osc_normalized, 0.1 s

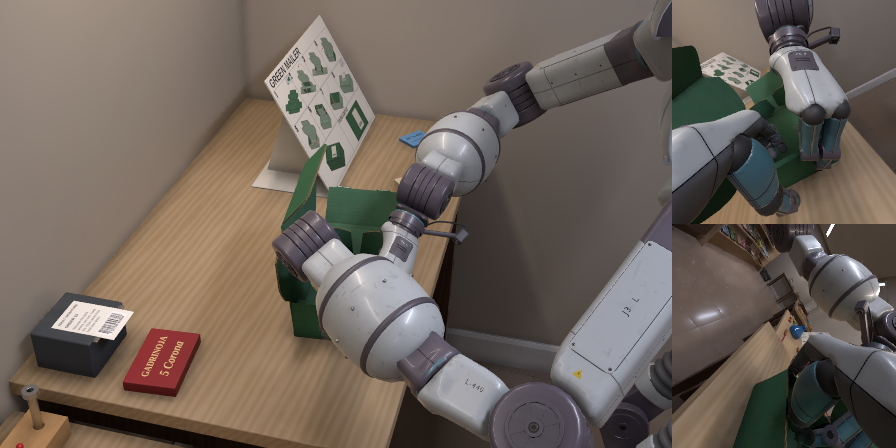R 582 163 48, 43 23 -87, -7 97 22, 0, tips 18 46 150, 25 74 154, 9 56 78. L 639 172 56, 0 -1 -100, -15 99 -1, 66, tips 21 -15 153, 30 -101 155, 6 -101 154. Base. Camera 326 1342 1028, 21 -81 -54, -97 -26 1

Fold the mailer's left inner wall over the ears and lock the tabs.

[0.000, 0.000, 0.000, 0.000, 0.000, 0.000, 1.00, 0.000, 0.000, 0.000, 0.000, 0.000, 0.000, 0.000, 0.000, 0.000, -0.002, -0.001, -0.038, 0.000, 0.000, 0.000, 0.03, 0.000, -0.009, 0.000, 0.000, 0.010, 0.000, 0.000, 0.010, 0.000, 0.000, 0.000, 0.000]
